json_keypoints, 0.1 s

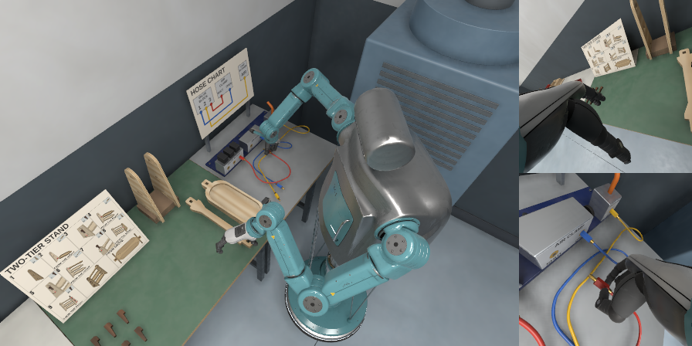R 265 -527 55, 25 19 -95, -67 -67 -31, 0, tips 18 39 105, 19 62 108, 7 45 62. L 469 62 286, 0 0 -100, -100 0 0, 96, tips 15 12 123, 21 -106 124, 4 -106 125. Base. Camera 461 561 1315, -8 -61 -79, -99 14 0
{"right": {"points": [234.8, -550.2, 168.4, 271.9, -520.6, 57.7, 258.5, -534.1, 51.4], "thumb": [18.4, 38.7, 104.5], "index": [18.7, 61.9, 107.8], "middle": [6.7, 44.6, 62.4]}, "left": {"points": [468.8, 62.0, 405.8, 410.8, 62.0, 285.8, 526.8, 62.0, 285.8], "thumb": [15.2, 12.0, 123.1], "index": [21.2, -105.6, 124.2], "middle": [4.1, -106.2, 125.3]}, "base": [0.0, 0.0, 0.000]}

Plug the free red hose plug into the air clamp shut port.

{"right": {"points": [240.6, -554.4, 168.4, 277.8, -525.0, 57.7, 264.4, -538.4, 51.4], "thumb": [20.3, 54.8, 94.0], "index": [22.1, 42.4, 95.3], "middle": [6.7, 44.6, 62.3]}}
